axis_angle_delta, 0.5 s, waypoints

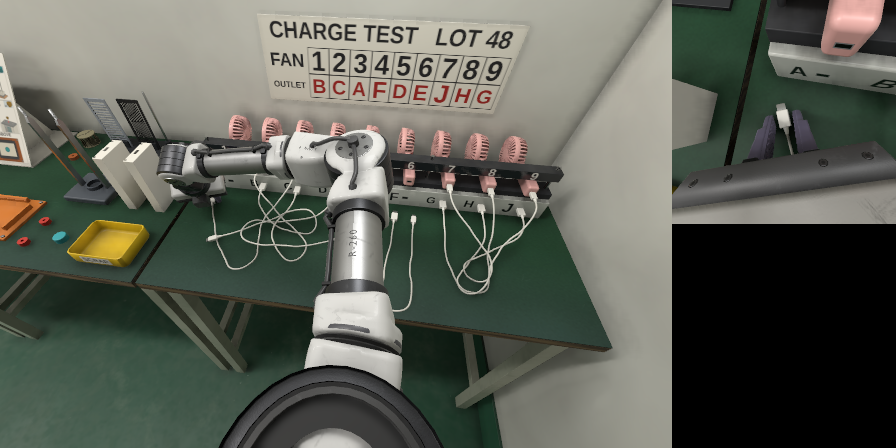R 828 305 795, 49 11 -87, 22 -98 0, 25. Base. Camera 248 -3 1344, 66 -2 -75, -4 -100 0

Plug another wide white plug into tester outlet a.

position: 0.0 0.0 -0.3; rotation: 0.21 0.61 -0.76 0.4; gripper: 0.0
base: 0.0 0.0 0.0
